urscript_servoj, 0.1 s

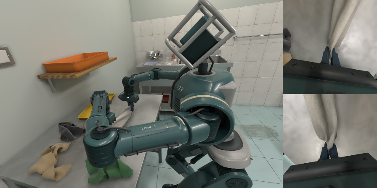R joints 83 36 -79 105 84 -96 -15, 447 -126 847, 4 1 -100, 99 -13 4, 6. L joints 96 35 -92 97 90 -87 -36, 496 134 871, 11 -2 -99, -99 13 -11, 7. Torso joints 271. Base. Camera 121 606 1330, 28 -86 -42, -96 -26 -10
servoj([1.4429, 0.6349, -1.3839, 1.8362, 1.4694, -1.6804, -0.2551]) # right
rq_move(241) # right
servoj([1.6755, 0.6194, -1.6097, 1.6946, 1.5724, -1.5119, -0.6267]) # left
rq_move(240) # left
set_torso([0.271])
set_base([0.000, 0.000, 0.0000])

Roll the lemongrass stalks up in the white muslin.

servoj([1.4350, 0.6282, -1.3884, 1.8185, 1.4712, -1.6808, -0.2566]) # right
rq_move(238) # right
servoj([1.6653, 0.6090, -1.6123, 1.6694, 1.5721, -1.5083, -0.6503]) # left
rq_move(241) # left
set_base([0.000, 0.000, 0.0001])
